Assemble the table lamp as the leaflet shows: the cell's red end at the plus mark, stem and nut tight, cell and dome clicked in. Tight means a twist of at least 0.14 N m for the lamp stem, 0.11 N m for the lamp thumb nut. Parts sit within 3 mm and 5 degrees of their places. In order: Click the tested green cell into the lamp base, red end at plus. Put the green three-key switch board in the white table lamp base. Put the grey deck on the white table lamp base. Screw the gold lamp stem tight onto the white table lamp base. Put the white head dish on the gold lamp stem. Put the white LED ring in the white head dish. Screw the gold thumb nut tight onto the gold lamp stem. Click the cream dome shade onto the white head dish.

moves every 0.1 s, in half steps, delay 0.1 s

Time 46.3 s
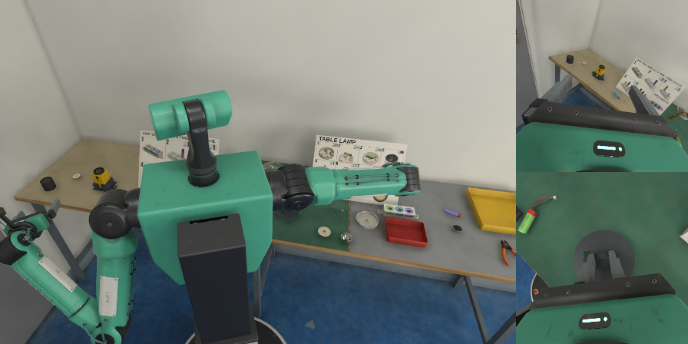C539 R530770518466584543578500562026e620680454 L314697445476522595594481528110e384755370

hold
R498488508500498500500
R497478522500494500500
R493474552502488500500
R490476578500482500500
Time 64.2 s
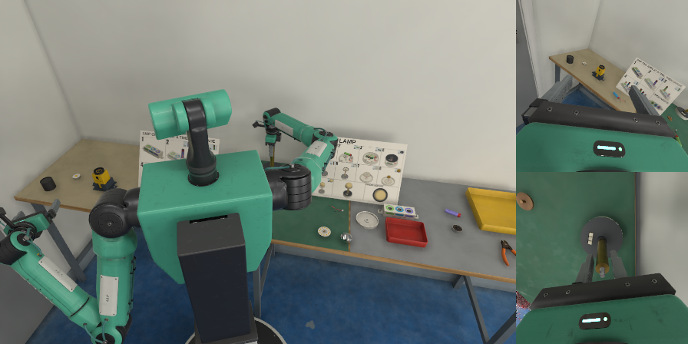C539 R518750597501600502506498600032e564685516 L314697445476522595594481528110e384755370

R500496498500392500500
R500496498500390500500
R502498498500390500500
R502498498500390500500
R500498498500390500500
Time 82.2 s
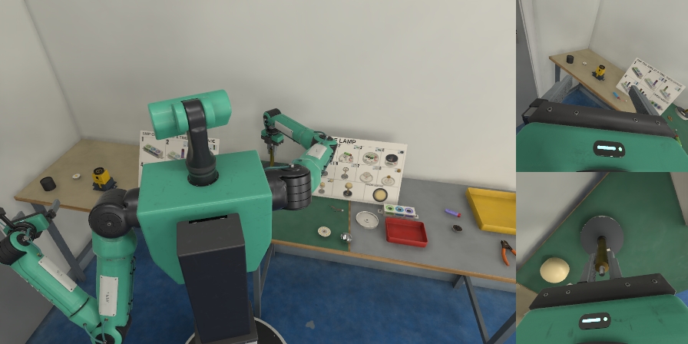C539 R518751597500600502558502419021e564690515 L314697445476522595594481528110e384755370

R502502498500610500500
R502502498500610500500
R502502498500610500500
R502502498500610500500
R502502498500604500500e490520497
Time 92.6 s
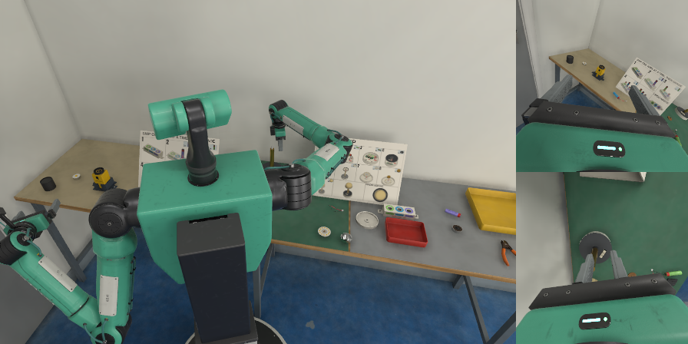C539 R533736583510599503502503400032e581685506 L314697445476522595594481528110e384755370

R588510422499496484540
R588514420499494484540
R588514420499494484540
R586514420499494482540
R588514420501494482532
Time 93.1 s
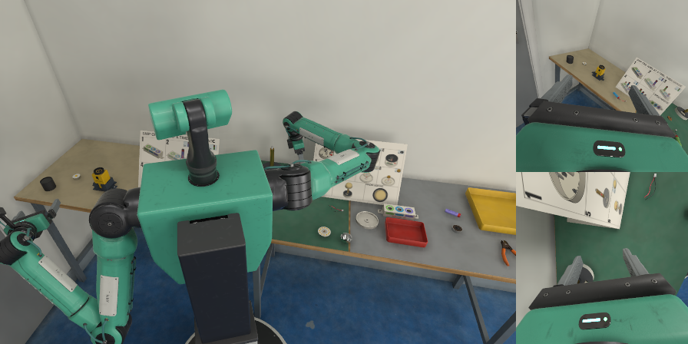C539 R556740563525597504507502400098e601682489 L314697445476522595594481528110e384755370

R586516420501494484500
R586518422501496484500
R586518424501496484500
R586520424499494484500
R584522424499494484500
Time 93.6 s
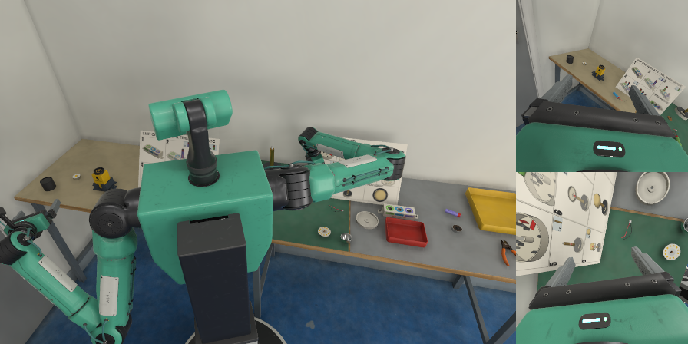C539 R579745542539592506513501401109e615675469 L314697445476522595594481528110e384755370

R584524424501494484500
R584524424503494482500
R584526424503494482500
R582530426503496484500
R582534428503496484500
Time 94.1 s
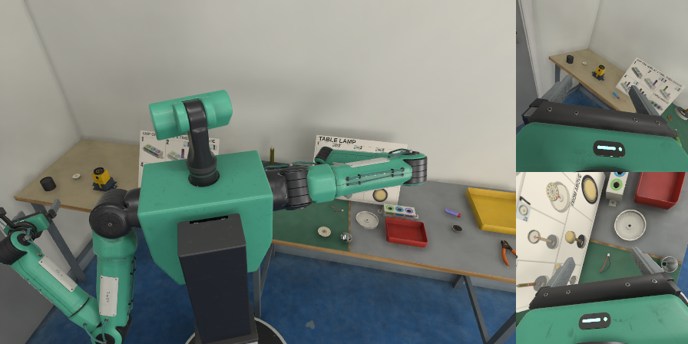C539 R599752524551585510518501402109e621667454 L314697445476522595594481528110e384755370

R580540430501494486500
R576544434501494486500
R561546445503496488500
R544546458502498492500
R525538475502500494500
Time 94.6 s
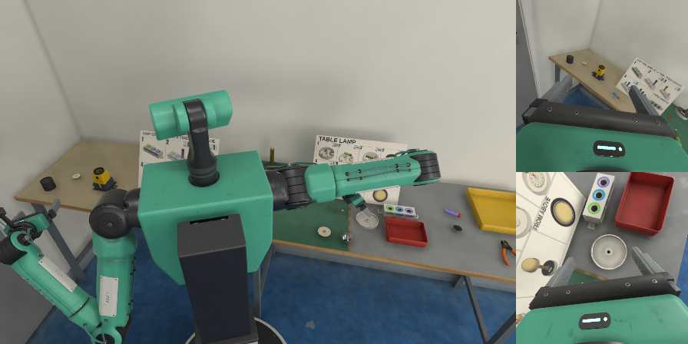C539 R619765507561578514522500402109e624659444 L314697445476522595594481528110e384755370

R511528489
R502514494
hold
hold
hold
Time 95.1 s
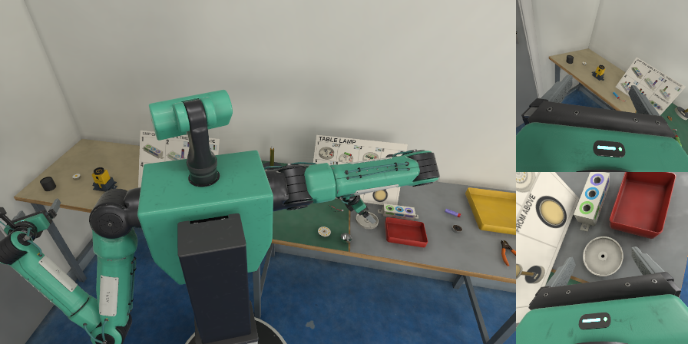C539 R621769505562577514522500402109e623661445 L314697445476522595594481528110e384755370

hold
hold
R498496500
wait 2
R498498498
hold
R498500498
R502508500
R506522502
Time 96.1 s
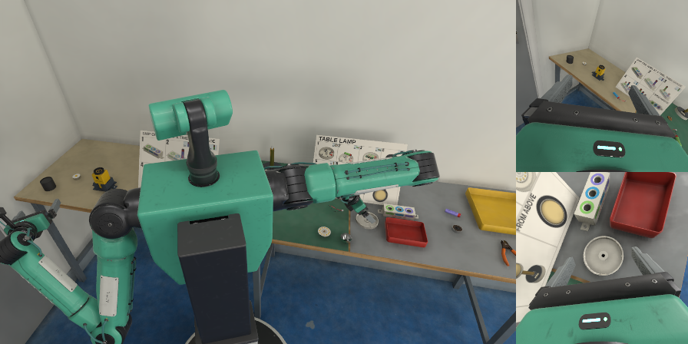C539 R621770506562577514522500402109e623661446 L314697445476522595594481528110e384755370

R510536503
R514544501
R512540501
R510530501
R506518500
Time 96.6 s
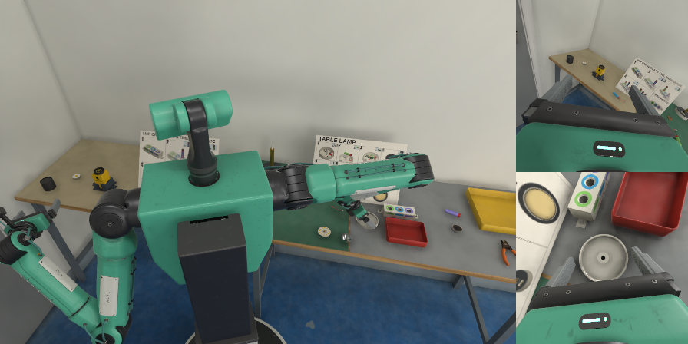C539 R624780507562577514522500402109e622667450 L314697445476522595594481528110e384755370

R504510498
hold
hold
R498496498500500500460
R498496498500500500460
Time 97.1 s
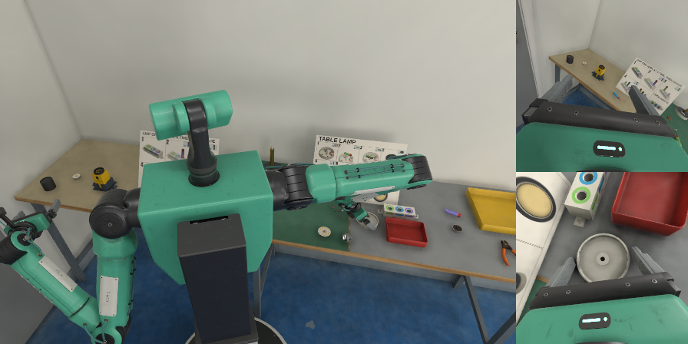C539 R624782507562577514522500402109e622668450 L314697445476522595594481528110e384755370

R498498500500500500460
R500498500500500500490
R500496498500500500490
R500488498500500500490
R498476498
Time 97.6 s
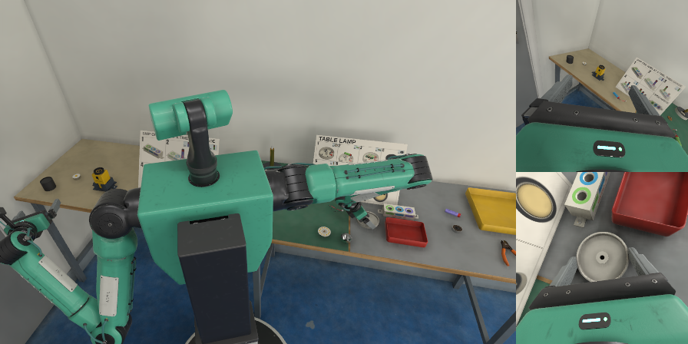C539 R624781507562578514522500402098e622667450 L314697445476522595594481528110e384755370

R498460498
R498448498
R500454498
R500468498
R500482498
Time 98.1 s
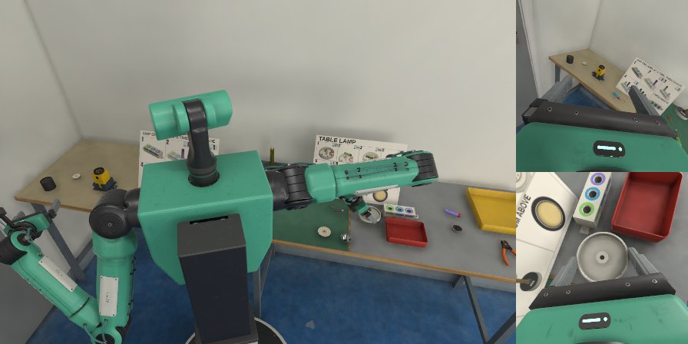C539 R624771507562578514522500402098e623661446 L314697445476522595594481528110e384755370

R498492500
R498498500
hold
R498496498
R498486500500498500500
R494472504500496500500
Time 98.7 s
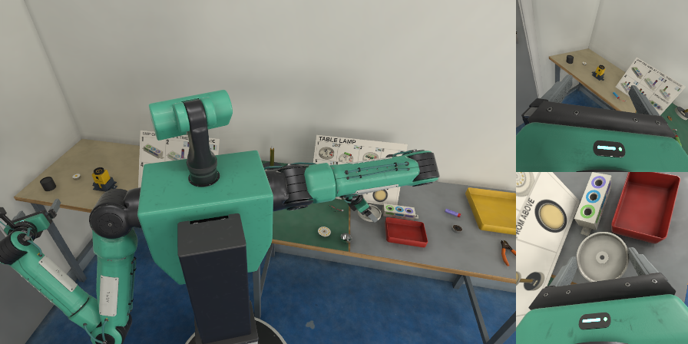C539 R624770507562578514522500402098e623660445 L314697445476522595594481528110e384755370

R481452513500492500500
R465438524500486500500e505486478
R446432539502478500500
R429434552502470500500
R419442560500466498500
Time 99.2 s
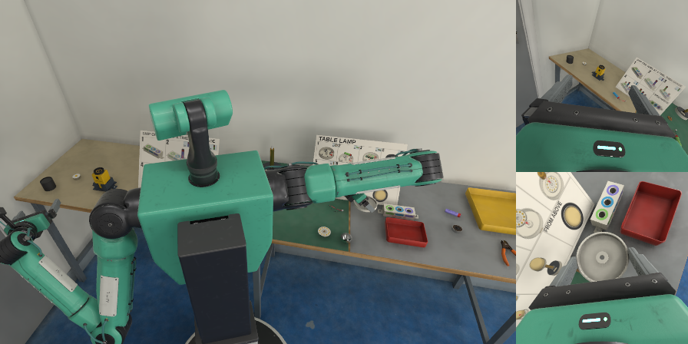C539 R615756514559578522535500406098e624657442 L314697445476522595594481528110e384755370

R412448568500464498500
R412456568502462500500
R410460567502462500500
R408464567502462500500
R406466569502462500500
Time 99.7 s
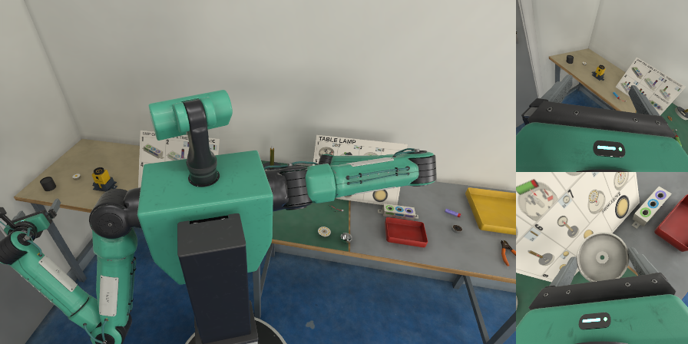C539 R592744532549577541564500424098e622664450 L314697445476522595594481528110e384755370

R406468569502460502500
R404470567500460502500
R404472567500460500500
R404474567502462500500
R404476567502462502500
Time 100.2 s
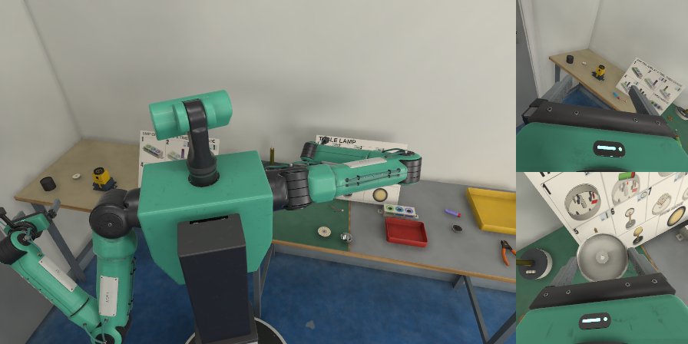C539 R567737551531577556588500452098e617673464 L314697445476522595594481528110e384755370

R404476567502460502500e469524558
R402478567502460500500e467522560
R405480563502460500500e463522560
R413484556500464500500e465522552
R428488546500470502500e466516546
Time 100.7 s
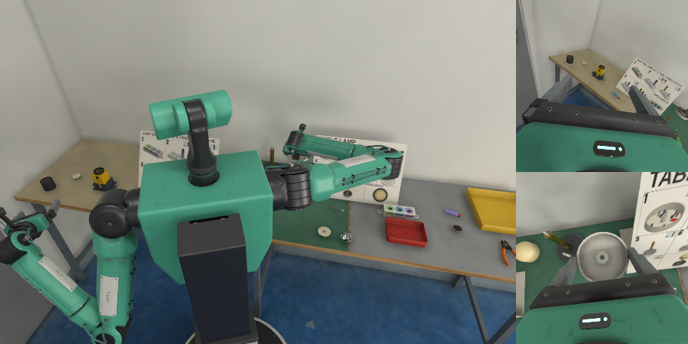C539 R544732568511576564598500482098e610679476 L314697445476522595594481528110e384755370

R448492533502480502500e476508533
R469498518502488500500
R486498507500494500500
hold
R500498498
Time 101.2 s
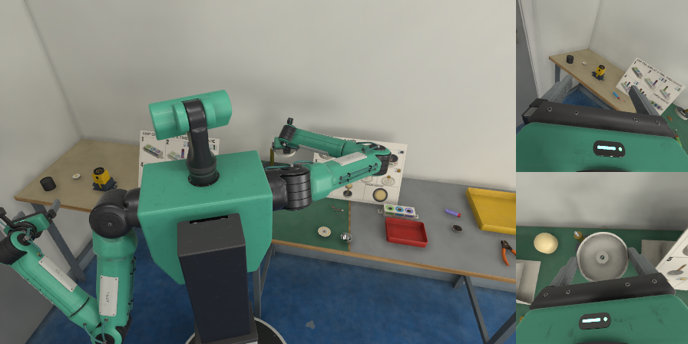C539 R532730577500576565600500499098e605681484 L314697445476522595594481528110e384755370

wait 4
R502498496
hold
hold
hold
R492498508
